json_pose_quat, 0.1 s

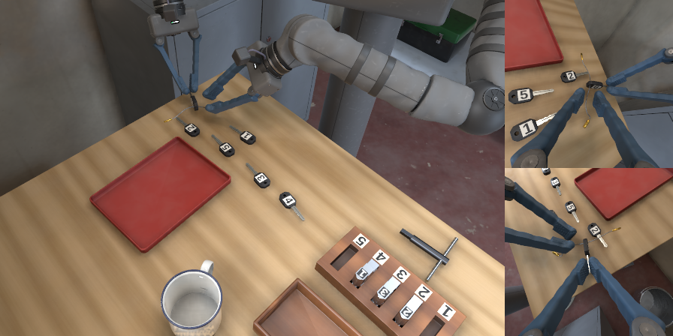R 390 -342 941, 44 37 -82, 64 -77 0, 1. L 414 -276 944, 19 -71 -67, -81 -51 31, 17. Camera 1046 7 1586, -59 -18 -78, -32 95 3
{"right": {"position": [0.390, -0.342, 0.941], "rotation": [0.104, -0.896, -0.325, -0.284], "gripper": 0.001}, "left": {"position": [0.414, -0.276, 0.944], "rotation": [0.308, 0.828, -0.389, 0.261], "gripper": 0.017}}

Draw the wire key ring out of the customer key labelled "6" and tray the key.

{"right": {"gripper": 0.000}, "left": {"position": [0.414, -0.278, 0.929], "rotation": [0.309, 0.826, -0.391, 0.263]}}
